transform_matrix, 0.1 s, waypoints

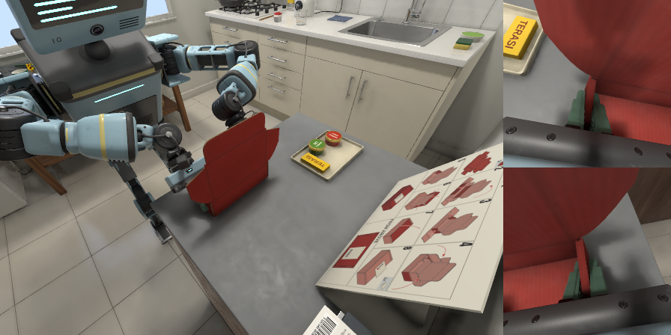R 671 -17 30, 67 -2 -74, 2 -100 4, 9. L 673 193 39, 67 1 -74, 0 -100 -1, 9. Base. Camera 1047 -163 532, -55 46 -70, 68 73 -5
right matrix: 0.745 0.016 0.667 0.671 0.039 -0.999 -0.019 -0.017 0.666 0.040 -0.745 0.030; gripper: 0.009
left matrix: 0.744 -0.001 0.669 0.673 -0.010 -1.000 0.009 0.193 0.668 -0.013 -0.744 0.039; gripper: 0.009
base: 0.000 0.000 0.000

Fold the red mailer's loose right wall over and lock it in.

right matrix: 0.743 0.016 0.669 0.673 0.073 -0.996 -0.057 -0.017 0.666 0.091 -0.741 0.030; gripper: 0.013
left matrix: 0.745 0.008 0.667 0.673 -0.045 -0.997 0.062 0.196 0.666 -0.076 -0.742 0.034; gripper: 0.014
base: 0.000 0.000 -0.001
